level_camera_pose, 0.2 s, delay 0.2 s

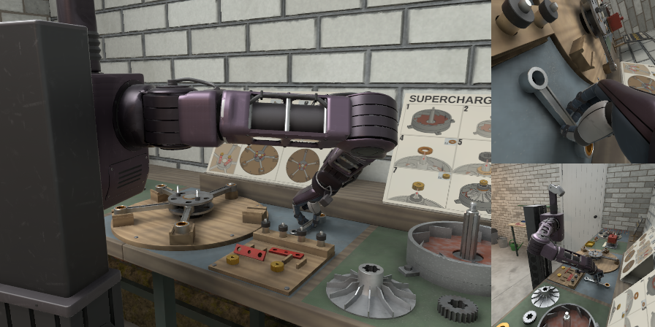R 154 369 976, 20 94 28, -82 0 57, 10, tips 13 27 104, 20 50 105, 5 50 105, -8 34 53, -18 33 48. Base. Camera 384, 0 22 98, 100 1 0
R538592494520594528418500557010t500500500i500500500m500500500r500500500l500500500 B500500500

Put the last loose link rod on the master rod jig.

R538585494519594528417500557000t501512496i499493498m500494497r500500497l500500497
